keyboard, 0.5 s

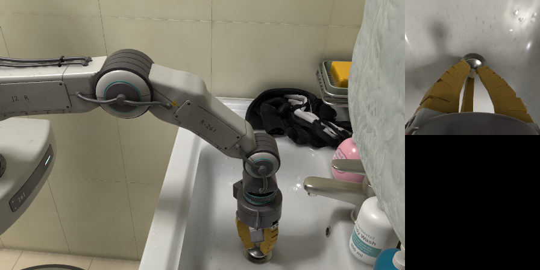R 120 687 556, 7 100 0, -99 7 -10, 17. Camera 1410, 0 58 81, 100 0 0

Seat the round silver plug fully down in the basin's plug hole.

> a1 f20 w1 x13
